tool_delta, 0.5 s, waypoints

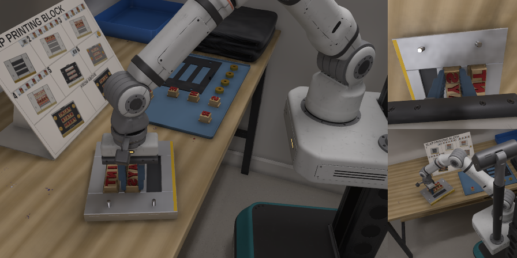R -103 616 639, 0 100 0, -100 0 -8, 25. Camera 655, 3 59 81, 100 -5 0

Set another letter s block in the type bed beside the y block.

R500500500500500500510
